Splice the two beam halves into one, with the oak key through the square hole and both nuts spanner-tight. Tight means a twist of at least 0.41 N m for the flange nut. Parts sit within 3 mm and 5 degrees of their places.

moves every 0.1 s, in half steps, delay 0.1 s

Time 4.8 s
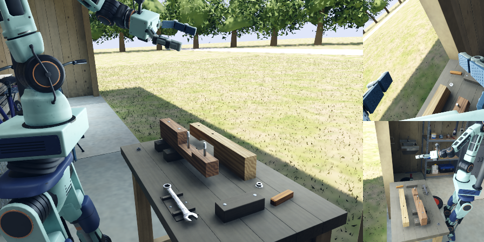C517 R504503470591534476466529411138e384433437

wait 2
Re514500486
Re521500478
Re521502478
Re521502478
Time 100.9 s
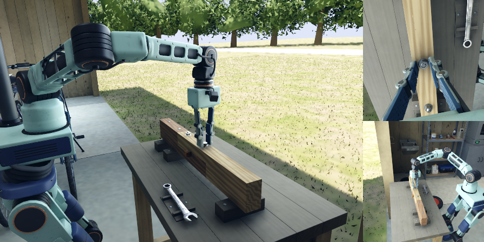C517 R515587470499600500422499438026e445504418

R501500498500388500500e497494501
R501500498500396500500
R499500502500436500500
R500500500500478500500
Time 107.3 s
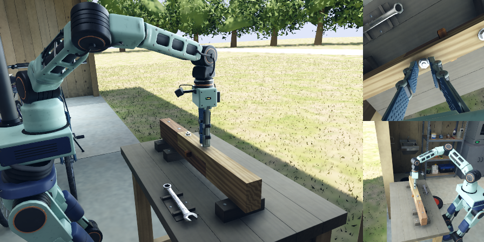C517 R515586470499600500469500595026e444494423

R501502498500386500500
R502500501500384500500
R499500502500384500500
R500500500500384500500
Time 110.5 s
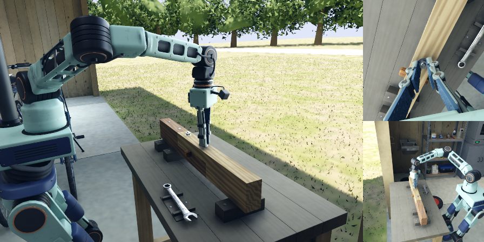C517 R514587470499600500443500418016e445502419

R501500498498616499500
R501500498500616500500
R501500498500616500500
R501500496497616501500
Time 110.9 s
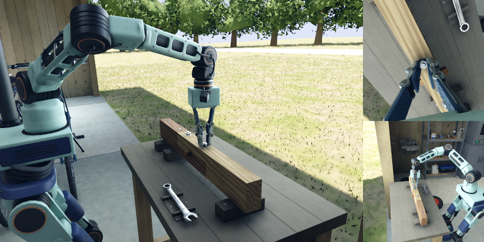C517 R514587470499600500400499491016e444495423

R501500496497618501500
R499500496498618499500
R499500496498616499500
R499500496499616502500
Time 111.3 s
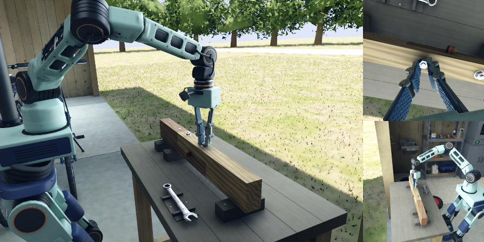C517 R515587470499600500430499571016e443489427

R499500497497614501500
R499500497497618501500
R499500497498618499500
R499500497498616499500e497480520
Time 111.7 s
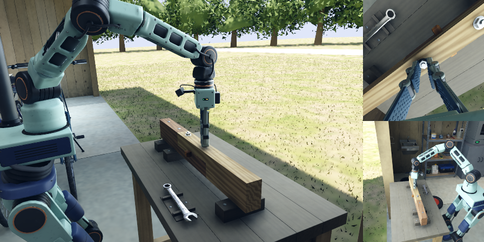C517 R515587470499600500509500600016e443484433

R499500497497616501500e500488513
R499500497499616502500e500496506
R499500497500616500500e500500500
R499500497498618499500e500500500
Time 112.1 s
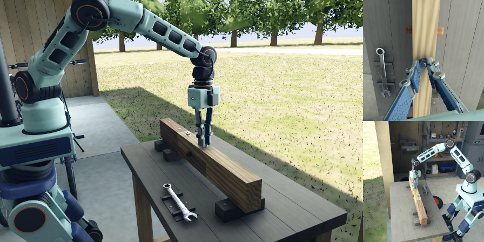C517 R514587470499600500583500556016e442481436

R498500499499616502500e501500503
R498500499499614502500e500502500
R498500499499618502500
R498500499500614500500
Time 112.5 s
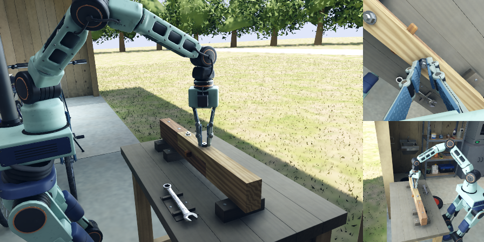C517 R514587470499600500596501472016e442481436

R498500499497594501500
R500500500497576501500
R498502499497564501500e499476544
R499500497500552500500e496466564
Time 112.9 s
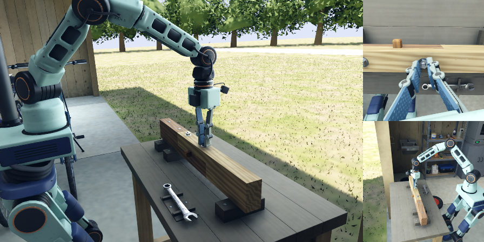C517 R514587470499600500558501418016e442477441

R501500498500528500500
hold
hold
R501500498498484499510
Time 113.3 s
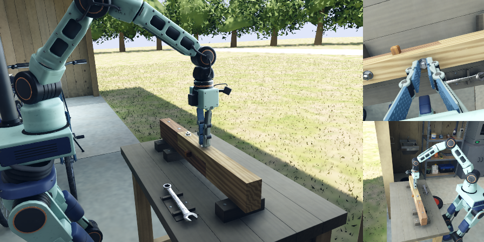C517 R514587470499600501542501409016e441473449

R500500500498464499500e502510475
R498500499500432500500e505524451
R500500500500402500500
R500500500500388500500e505538444
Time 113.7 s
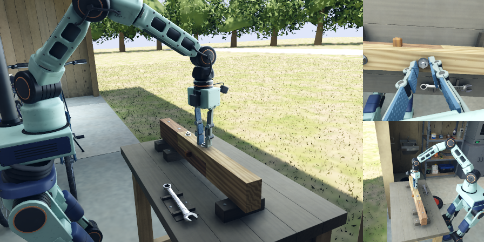C517 R514587469499600500573501432026e442475443

R499500502500384500500
R501502498500384500500
R500500500502386501500
R500500500502384501500
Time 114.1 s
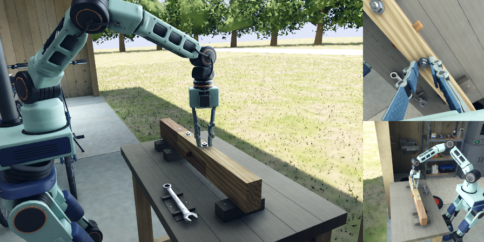C517 R514587469499600500599501512026e442483433

R501500498500384500500
R500502500500382500500
R501502503500384500500
R500500500500386500500
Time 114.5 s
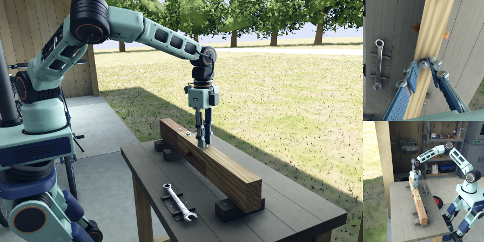C517 R514587469499600500554500584026e443489427

R500500500500384500500e503522484
R500500500500384500500
R500500500500382500500
R500502500500382500500
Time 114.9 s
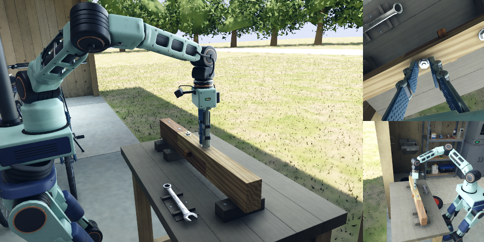C517 R514587469500600500469500595026e444494423

R500500500499384502500
R502500501500384500500
R502500501500384500500
R500500500500384500500
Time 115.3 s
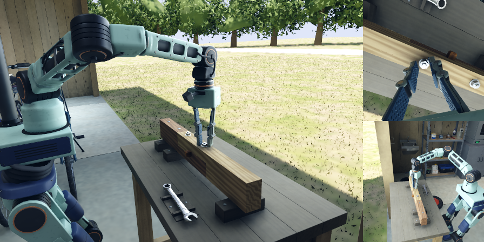C517 R515587469499600500407499537026e445501420

R499500502500384500500
R498502499500382500500e501504498
R500500500500384500500
R499500502500384500500e499496502
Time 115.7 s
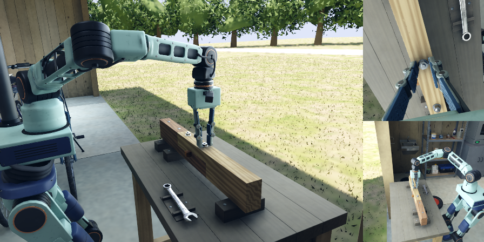C517 R514587469499600500412499452026e445504418

R500500500500384500500
R500500500500384500500e500502500
R500500500500384500500
R500500500500384500500
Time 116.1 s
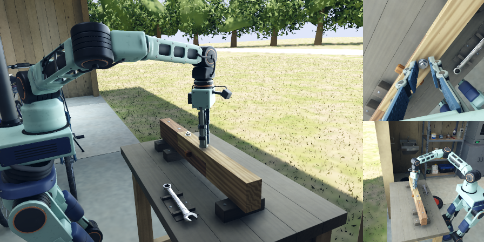C517 R514587469499600499481499402026e445505418

R500500500502392501500
R500500500502432501500
R500500500500476500500
hold
